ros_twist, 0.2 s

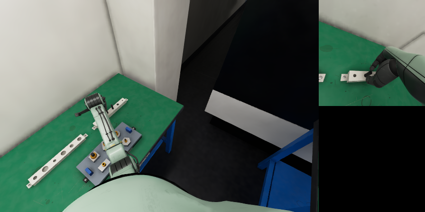R 754 82 72, -1 0 -100, 100 2 -1, 11, tips 19 34 149, 21 77 150, 8 52 89, -13 48 79. Base. Camera 100 -31 819, 58 -26 -77, -41 -91 0

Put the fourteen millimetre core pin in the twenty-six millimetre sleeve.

twist: {linear: {x: -0.001, y: 0.003, z: -0.014}, angular: {x: 0.00, y: 0.00, z: 0.00}}
gripper: {position: 0.011}
thumb: {thumb_x: 0.000, thumb_y: 0.000, thumb_z: 0.000}
index: {index_x: 0.000, index_y: 0.000, index_z: 0.000}
middle: {middle_x: 0.000, middle_y: 0.000, middle_z: 0.000}
ring: {ring_x: 0.000, ring_y: 0.000, ring_z: 0.000}
cmd_vel: {linear: {x: 0.000, y: 0.000}, angular: {z: 0.00}}
